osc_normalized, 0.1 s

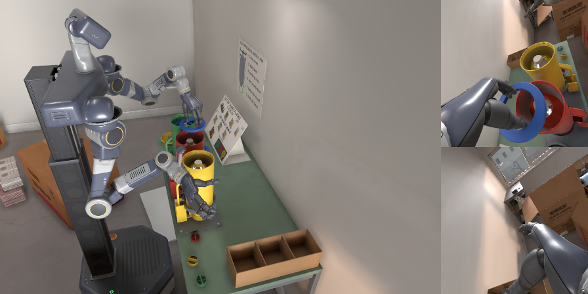R 422 -411 1030, 90 -31 -31, -34 -94 -5, 96, tips 16 -26 115, 21 120 115, 4 120 116, -12 120 113, -28 116 94. L 428 98 1047, 1 0 -100, -51 86 0, 58, tips 17 -19 128, 22 -93 126, 6 -91 127, -10 -40 66, -22 -39 59. Base. Camera 218 -1157 1779, 23 79 -57, 96 -26 2

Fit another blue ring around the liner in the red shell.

[0.000, 0.000, 0.000, 0.000, 0.000, 0.000, -1.00, 0.000, 0.000, 0.000, 0.000, 0.000, 0.000, 0.000, 0.000, 0.000, 0.000, 0.000, 0.000, 0.000, 0.000, 0.000, -0.038, -0.029, -0.064, 0.000, 0.000, 0.000, -1.00, -0.012, 0.001, -0.001, 0.000, 0.000, 0.000, 0.000, 0.000, 0.000, 0.000, 0.000, 0.000, 0.000, 0.000, 0.000, 0.000, 0.000, 0.000]
